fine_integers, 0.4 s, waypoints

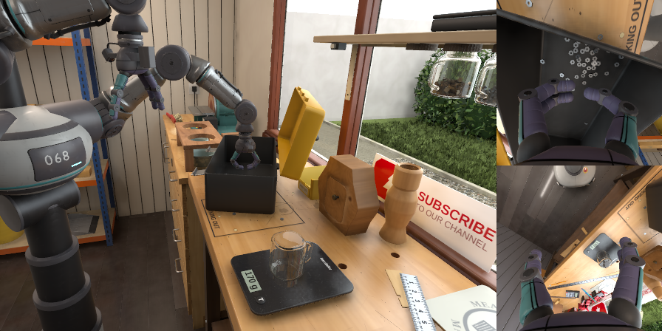R 324 23 357, 0 0 -100, 0 100 0, 83, tips 0 -50 96, 8 49 97, -8 49 97. L 343 389 121, 3 0 -100, -82 -57 -3, 9, tips 0 11 84, 8 -10 85, -8 -11 85. Camera 722 -346 462, -42 83 -37, 89 46 3
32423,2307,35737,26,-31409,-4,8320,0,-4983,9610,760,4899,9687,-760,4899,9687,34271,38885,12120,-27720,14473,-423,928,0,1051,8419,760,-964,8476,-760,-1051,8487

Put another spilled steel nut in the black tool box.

32451,2278,35727,25,-31410,-10,8320,0,-4982,9610,760,4898,9687,-760,4898,9687,44848,30711,14145,-29125,8268,-3642,0,0,319,8428,760,-173,8480,-760,-274,8501
